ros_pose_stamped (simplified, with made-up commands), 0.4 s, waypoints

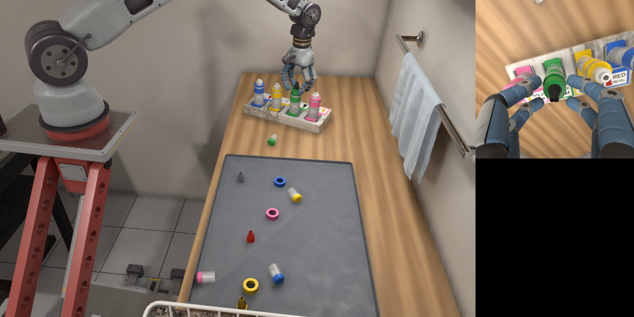R 642 -554 135, 0 1 -100, 53 85 1, 35, tips 18 -26 146, 18 25 146, -18 25 146, -18 -25 146. Base. Camera -582 -596 739, 78 17 -60, 20 -98 -1
pose: {position: {x: 0.6419, y: -0.5544, z: 0.1353}, orientation: {x: -0.275, y: -0.961, z: -0.004, w: 0.001}}
gripper: {position: 0.0351}
thumb: {thumb_x: 0.0184, thumb_y: -0.0257, thumb_z: 0.1463}
index: {index_x: 0.0184, index_y: 0.0254, index_z: 0.1463}
middle: {middle_x: -0.0184, middle_y: 0.0250, middle_z: 0.1463}
ring: {ring_x: -0.0184, ring_y: -0.0251, ring_z: 0.1463}
base: {forward: 0.0000, left: 0.0000, turn_left: 0.000}

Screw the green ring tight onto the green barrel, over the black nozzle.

pose: {position: {x: 0.6425, y: -0.5487, z: 0.1359}, orientation: {x: 0.175, y: -0.985, z: -0.002, w: 0.001}}
gripper: {position: 0.0352}
thumb: {thumb_x: 0.0184, thumb_y: -0.0264, thumb_z: 0.1467}
index: {index_x: 0.0184, index_y: 0.0260, index_z: 0.1464}
middle: {middle_x: -0.0184, middle_y: 0.0251, middle_z: 0.1462}
ring: {ring_x: -0.0184, ring_y: -0.0250, ring_z: 0.1462}
base: {forward: -0.0006, left: 0.0000, turn_left: 0.000}
